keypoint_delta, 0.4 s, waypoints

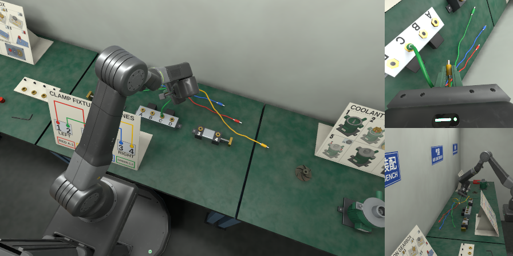R -94 964 645, -46 79 40, -41 -59 70, 12. Base. Camera 1088, 3 90 43, 100 -3 0

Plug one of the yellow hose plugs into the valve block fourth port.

R503429421567495551562515522
